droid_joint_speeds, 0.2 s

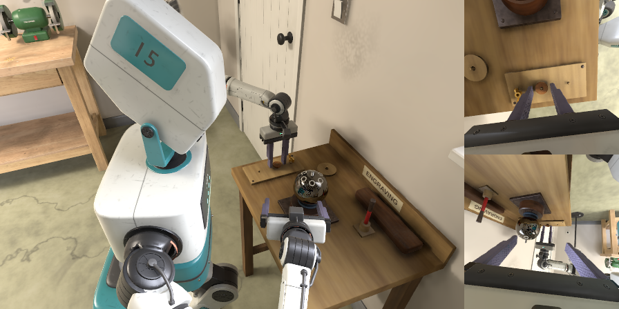R joints 66 50 -67 130 90 -39 -10, 366 45 191, 11 89 -44, -99 12 0, 128. L joints 98 84 -103 116 -92 85 -39, 363 407 36, 0 0 -100, -94 -33 0, 45. Torso joints 216. Base. Camera 238 -567 872, -4 78 -63, 100 1 -5

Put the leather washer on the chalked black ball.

[0.00, 0.00, 0.00, 0.00, 0.00, 0.00, 0.00, 0.00, -0.01, 0.00, 0.00, 0.01, -0.01, -0.01, 0.02, 0.96, 0.000, 0.000, 0.000, 0.00]
